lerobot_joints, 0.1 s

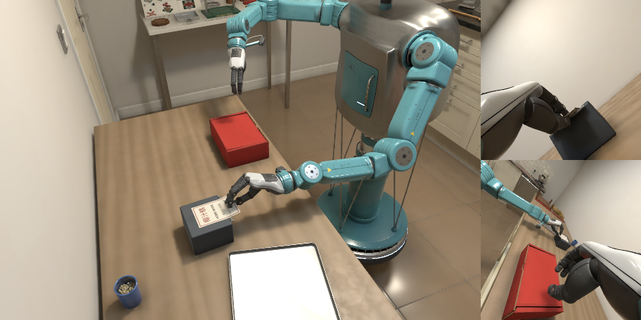R joints 102 41 -90 92 104 -45 -15, 568 -85 182, 10 17 -98, 46 86 20, 28, tips 15 26 124, 21 68 125, 4 68 125. L joints 41 24 -15 69 -29 -8 56, 744 341 82, 82 3 -57, -57 -2 -82, 0, tips 15 -41 124, 21 -55 126, 4 -55 125. Torso joints 283. Base. Camera 914 1008 769, -23 -75 -62, -94 33 -6
{"right_j1.pos": 102.1, "right_j2.pos": 40.7, "right_j3.pos": -89.6, "right_j4.pos": 92.0, "right_j5.pos": 103.8, "right_j6.pos": -45.3, "right_j7.pos": -14.7, "right_grip.pos": 29, "right_thumb_x.pos": 15.2, "right_thumb_y.pos": 25.6, "right_thumb_z.pos": 124.0, "right_index_x.pos": 21.3, "right_index_y.pos": 68.2, "right_index_z.pos": 125.5, "right_middle_x.pos": 4.1, "right_middle_y.pos": 68.0, "right_middle_z.pos": 125.1, "left_j1.pos": 40.7, "left_j2.pos": 23.8, "left_j3.pos": -15.2, "left_j4.pos": 68.6, "left_j5.pos": -28.7, "left_j6.pos": -7.9, "left_j7.pos": 56.2, "left_grip.pos": 0, "left_thumb_x.pos": 15.3, "left_thumb_y.pos": -41.4, "left_thumb_z.pos": 123.9, "left_index_x.pos": 21.4, "left_index_y.pos": -54.8, "left_index_z.pos": 126.1, "left_middle_x.pos": 3.8, "left_middle_y.pos": -55.3, "left_middle_z.pos": 125.2, "t1.pos": 283.0, "forward.pos": 0.0, "left.pos": 0.0, "turn_left.pos": 0.0}

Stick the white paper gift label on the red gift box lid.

{"right_j1.pos": 101.0, "right_j2.pos": 35.6, "right_j3.pos": -87.2, "right_j4.pos": 78.5, "right_j5.pos": 109.7, "right_j6.pos": -54.3, "right_j7.pos": -28.0, "right_grip.pos": 35, "right_thumb_x.pos": 15.2, "right_thumb_y.pos": 22.2, "right_thumb_z.pos": 124.0, "right_index_x.pos": 21.2, "right_index_y.pos": 71.7, "right_index_z.pos": 124.7, "right_middle_x.pos": 4.1, "right_middle_y.pos": 71.2, "right_middle_z.pos": 125.1, "left_j1.pos": 41.0, "left_j2.pos": 27.3, "left_j3.pos": -18.7, "left_j4.pos": 72.8, "left_j5.pos": -24.9, "left_j6.pos": -12.0, "left_j7.pos": 56.8, "left_grip.pos": 0, "left_thumb_x.pos": 16.1, "left_thumb_y.pos": -48.1, "left_thumb_z.pos": 121.3, "left_index_x.pos": 20.5, "left_index_y.pos": -44.7, "left_index_z.pos": 122.4, "left_middle_x.pos": 4.1, "left_middle_y.pos": -51.1, "left_middle_z.pos": 123.1, "t1.pos": 282.9, "forward.pos": -0.1, "left.pos": 0.0, "turn_left.pos": 0.0}
